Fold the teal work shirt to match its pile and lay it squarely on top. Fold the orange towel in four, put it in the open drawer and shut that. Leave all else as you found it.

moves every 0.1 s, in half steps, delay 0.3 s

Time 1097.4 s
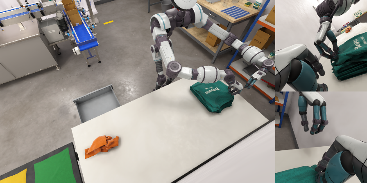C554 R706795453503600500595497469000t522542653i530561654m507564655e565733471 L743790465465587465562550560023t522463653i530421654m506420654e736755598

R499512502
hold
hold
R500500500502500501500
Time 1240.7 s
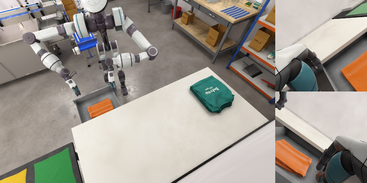C554 R330814477525589461549454426005t521545653i530570655m506570654e229709570 L422801485501598481471519594070t521487653i530397655m505397654e525756554

R474538541480494484500 L523478530498506498500e530478521
R481550528476494483500 L523478530498504496500e528480521
R490564517474494481500 L523478530497504494500e524482519
R495578511474494481500 L523480528497504494500
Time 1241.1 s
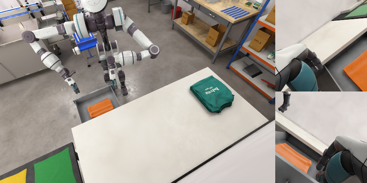C554 R324818486534581452547442434004t521546653i530570655m506570655e228707572 L426798490502598480474520594070t521487653i530397655m505397654e530754558

R496582504476496481500 L523482528497504494500
R502570496480498484500e526598481 L519486524498502496500
R507554487485498488500 L516490518498502498500
R512538479489500493500 L511494513498502498500
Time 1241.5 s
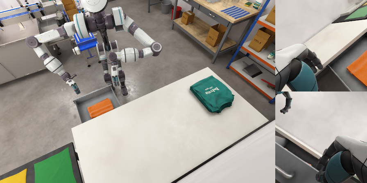C554 R322829490546567441541425447004t521546653i530570655m506570655e230721570 L431793495504597477478523595070t521487653i530397655m505397654e535750562

R512528479494500497500 L509496507498502498500
R506514485
R501504494 L500500502
R500500500500502500500
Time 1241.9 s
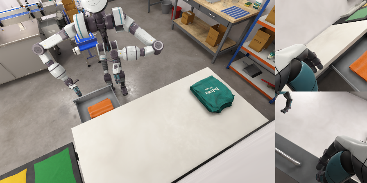C554 R323841488553554435534416457004t521546653i530570655m506570655e235739567 L434791499505597475480526595070t521487653i530397655m505397654e539748566

hold
hold
R503498494
R506500485
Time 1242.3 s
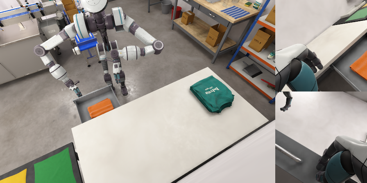C554 R324842486553553434533415459004t521546653i530570655m506570655e237741566 L435790500506596474481526595070t521487653i530397655m505397654e539748567

R512500479500502500500
R513500474500504500500
R517498470500506500500
R520500462
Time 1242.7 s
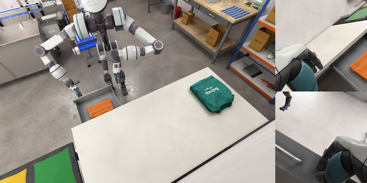C554 R325842485553553434533415458004t521546653i530570655m506570655e237742566 L435790500506597474481526595070t521487653i530397655m505397654e539748567

R523502455500504500500m499506502
R523502453502504500500m499508503
R523502453502504500500m499509503
R521500453502504500500m499509504
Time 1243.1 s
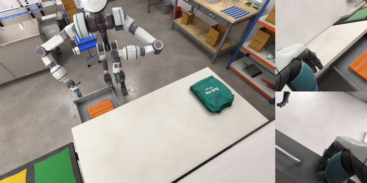C554 R327842481551553432532415458001t521546653i530570655m506565652e238744565 L434790500506596474481526594070t521487653i530397655m505397654e539748567

R521502455m499510504
R521500455502504502500m499511504
R521500453m499511504
R521498453502504500500m499511504
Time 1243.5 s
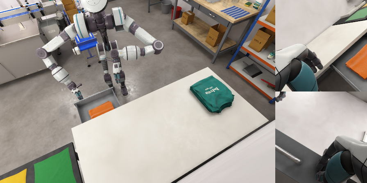C554 R331842473549552430530415457002t521546653i530570655m506566652e241748563 L435790500506596474480526595070t521487653i530397655m505397654e539748567

R519498454500504500500
R519498456500504500500m499512504
R519498454m499512505
R521498453502504500500
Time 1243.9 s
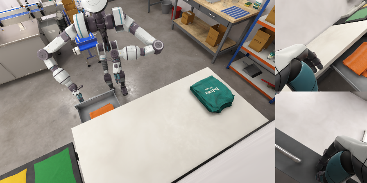C554 R335842466547553429529415456003t521546653i530570655m506568653e243752561 L435790500506596474480526594070t521487653i530397655m505397654e539748567

R521498453m499512505
R521498455502504500500
R521498455500504500500e518512478
R521498455500504502500
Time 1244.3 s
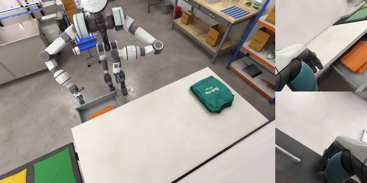C554 R339842458546552428528415456004t521546653i530570655m506569654e246756559 L435790500506596474481526594070t521487653i530397655m505397654e539748567

R521498453
R519498454502502500500m498511503
R519498454502504500500
R521498455
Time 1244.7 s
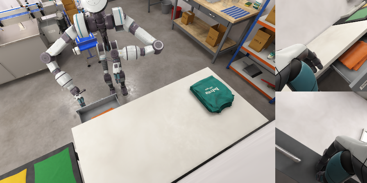C554 R343842451544552427527415455004t521546653i530570655m506570655e249759555 L435790500506596474480526595070t521487653i530397655m505397654e539748567

R521498455
R519498454500502500500m499509502
R521498453m500509502
R519498454502504500500
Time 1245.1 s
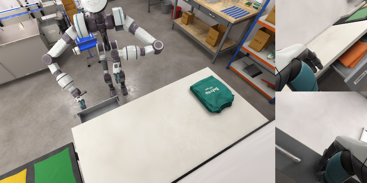C554 R346842444542553426526415454004t521546653i530570655m505571655e253762552 L435790500506596474481526594070t521487653i530397655m505397654e539748567

R519498454
R521498455
R521498455500502502500m499509504
R521498453
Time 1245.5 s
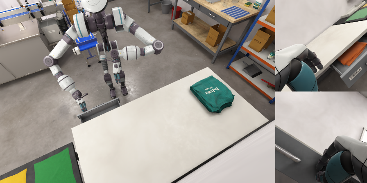C554 R350842435541552425525415454004t521546653i530570655m506571654e258766548 L435790500506596474481526594070t521487653i530397655m505397654e539748566

R519498454500502500500
R519496456502502500500
R519498458m499508503
R518498460502502500500
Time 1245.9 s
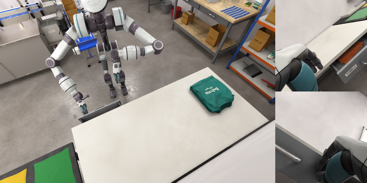C554 R354842428540552425525415454004t521546653i530570655m506571655e263769545 L435790500506596474481526595070t521487653i530397655m505397654e539748567

R514498466500502500500
R509498473m500508503
R506498481
hold
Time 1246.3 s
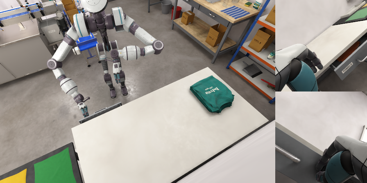C554 R358842421539552424523415453004t521546653i530570655m506571655e267772542 L435790500506596474480526594070t521487653i530397655m505397654e539748567

Rm499508503
hold
Rm499507502
R503498488
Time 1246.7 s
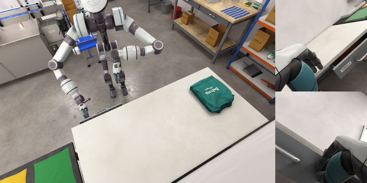C554 R358842420539552424523415454004t521546653i530570655m506571655e268772541 L435790500506596474481526595070t521487653i530397655m505397654e539748566

R504500483
R506500481i500501500
R506500481
R506500481
R506502481
R506502481500502500500
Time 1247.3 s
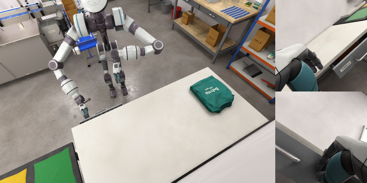C554 R359842419539552424523415454004t521546653i530569654m506570654e269773541 L435790500506596474480526594070t521487653i530397655m505397654e539748567

R504502483e511498487
R504502483m499507503e511496487
R504500481
R506502481
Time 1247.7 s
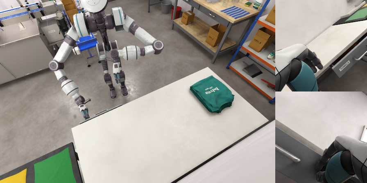C554 R360842416538552423523414454004t521546653i530570654m506570654e270773540 L435790500506596474480526594070t521487653i530397655m505397654e539748567

R506502481
R506502481
R506502481
R506502481500498500500m499506502
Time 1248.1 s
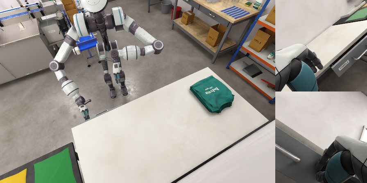C554 R361842415538551423523414454004t521546653i530570654m506571655e272773538 L435790500506596474481526595070t521487653i530397655m505397654e539748567

R506502481
R506502481
R506502481m500506502
R506504481
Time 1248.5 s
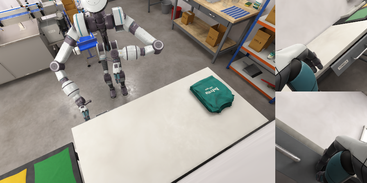C554 R362842413538551423523414455004t521546653i530570654m506571655e274774537 L435790500506596474481526594070t521487653i530397655m505397654e539748567

R506504481m500505502
R506504481502500500500
R506504481
R506504481502500500500
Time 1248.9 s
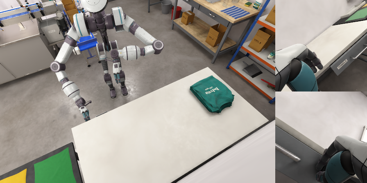C554 R362843411539550423523414455004t521546653i530570654m506571655e275774536 L435790500506596474481526594070t521487653i530397655m505397654e539748567

R506504481500500500500m499504502
R506504483
R506504483
R506504483502500500500m500504502
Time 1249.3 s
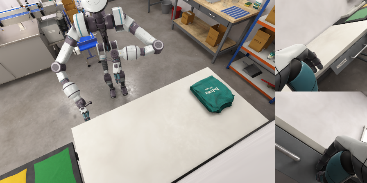C554 R363843408539550422522413455004t521546653i530570654m506571655e278775534 L435790500506596474480526594070t521487653i530397655m505397654e539748567

R506504481
R506504481i499502501
R508504483
R508504483
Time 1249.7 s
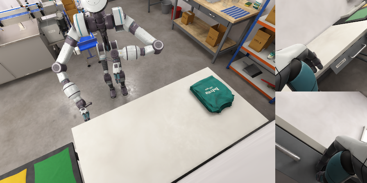C554 R364843407539549422522413456004t521546653i530569654m506571654e280776533 L435790500506596474481526594070t521487653i530397655m505397654e539748567

R508504483500500500500
R508504481
R508504481i501504501
R510504479
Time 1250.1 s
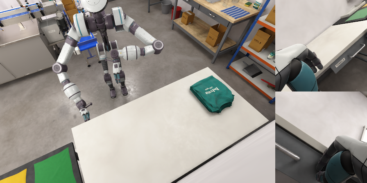C554 R365843405539549422522413456004t521546653i529569654m506571655e281776532 L434790500506596474481526595070t521487653i530397655m505397654e539748567

R500502498i501506502m499506503
R500504500
Ri500506502m499506503
hold
